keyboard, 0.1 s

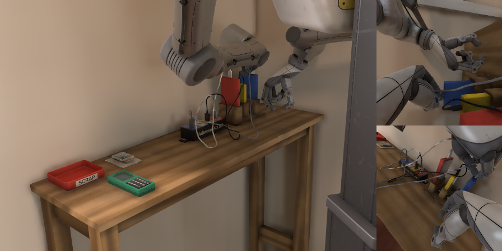R 280 409 1367, 4 97 -23, -88 14 46, 12, tips 16 31 122, 18 71 124, 7 47 80, -11 43 71. L 184 294 1448, -24 63 74, -91 13 -40, 0, tips 20 -54 129, 16 -68 136, 7 -48 68, -11 -46 60. Base. Camera 449, -1 31 95, 100 4 0

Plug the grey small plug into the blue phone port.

-
